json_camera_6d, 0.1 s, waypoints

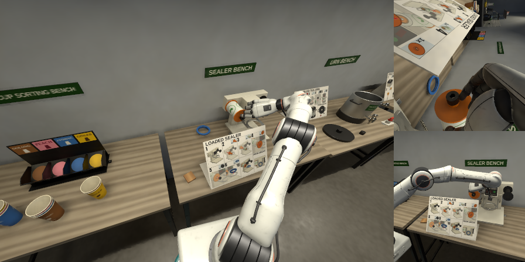R 349 -115 961, -26 -3 97, -94 22 -24, 40, tips 21 26 176, 19 113 178, 9 62 105, -14 57 94, -30 55 84. Base. Camera 829, 0 -74 -67
{"arm": {"position": [0.349, -0.115, 0.961], "rotation": [0.208, 0.975, 0.084, -0.944, 0.223, -0.245], "gripper": 0.040, "thumb": [0.021, 0.026, 0.176], "index": [0.019, 0.113, 0.178], "middle": [0.009, 0.062, 0.105], "ring": [-0.014, 0.057, 0.094], "little": [-0.030, 0.055, 0.084]}, "base": [0.000, 0.000, 0.000]}

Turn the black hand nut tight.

{"arm": {"position": [0.348, -0.124, 0.952], "rotation": [0.219, 0.973, 0.080, -0.944, 0.232, -0.235], "gripper": 0.033, "thumb": [0.021, 0.026, 0.176], "index": [0.022, 0.097, 0.176], "middle": [0.009, 0.062, 0.105], "ring": [-0.014, 0.057, 0.093], "little": [-0.030, 0.055, 0.084]}, "base": [0.000, 0.000, 0.000]}
